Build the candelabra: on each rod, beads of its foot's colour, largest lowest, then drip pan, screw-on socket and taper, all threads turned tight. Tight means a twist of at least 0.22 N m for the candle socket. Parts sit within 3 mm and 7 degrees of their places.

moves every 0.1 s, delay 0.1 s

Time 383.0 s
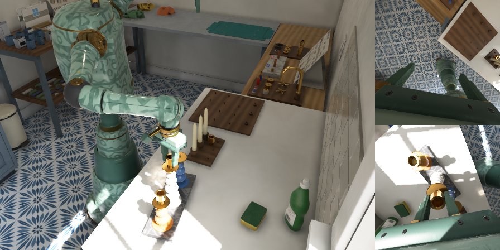C536 R485676446500600501426499567033e414616460 L513611678501600500502500400110e448572706

R500499501500516500500
R500499501500518500500
R501499501500517500500
R501499500500514500500
R500499500500508500500
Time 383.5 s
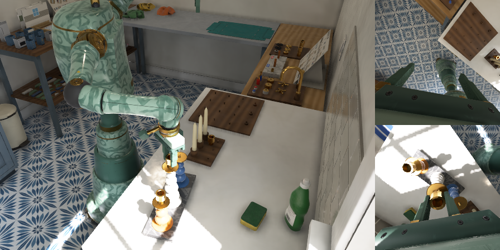C536 R485676446500600501446499584033e414617460 L513611678501600500502500400110e448572706

R500499500500504500500
hold
hold
R501499500500501500513
hold
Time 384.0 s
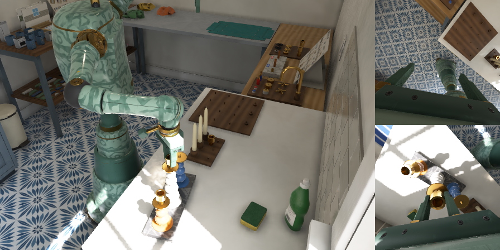C536 R485676446500600501450499587042e414617460 L513611678501600500502500400110e448572706

hold
R499500500
hold
hold
hold
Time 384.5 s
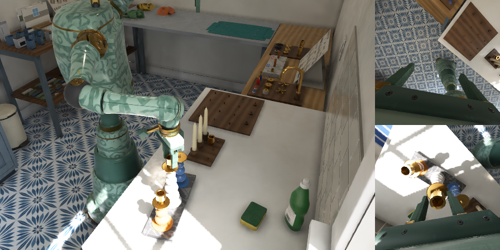C536 R485676446500600501451499587046e414617460 L513611678501600500502500400110e448572706

hold
R500489500
R499479501500499500496
R497473506500493500500
R494475513500484500500
R490485520500471500500
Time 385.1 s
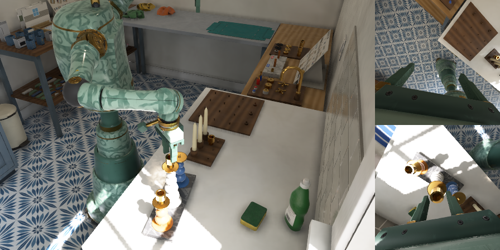C536 R485667448500600501444499583042e412613459 L513611678501600500502500400110e448572706

R488497528500460501500
R491502536500455501500
R495503539501455501500
R499504537501455501500
R503504532501455500500
